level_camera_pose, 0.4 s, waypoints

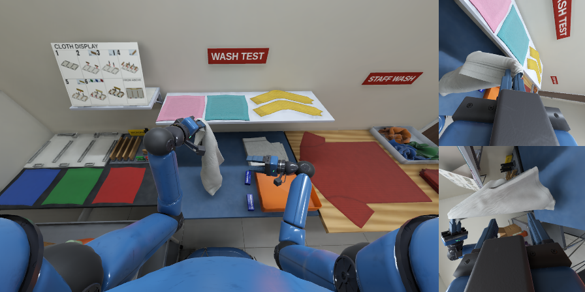R 150 592 386, -89 31 34, 29 95 -11, 66. L -78 393 434, 36 48 80, 66 -74 15, 7. Base. Head 0 50. Camera 1688, 0 77 64, 100 0 0
R537648347411531534529595489066 L481598359536548580566426515007 B500500500 E500500

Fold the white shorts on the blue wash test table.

L481598358542547578543414529006
